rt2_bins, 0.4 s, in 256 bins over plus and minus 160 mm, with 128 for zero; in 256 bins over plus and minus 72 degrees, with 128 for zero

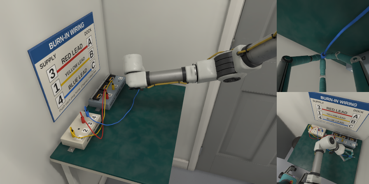R 568 -597 55, 9 -69 -72, 100 5 8, 6, tips 0 -11 198, 12 6 199, -3 1 196. Base. Camera 319 288 669, 22 -76 -60, -96 -28 0

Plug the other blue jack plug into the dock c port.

0 136 131 156 160 87 90 255 128 130 127 124 126 126 131 127 126 128 128 128
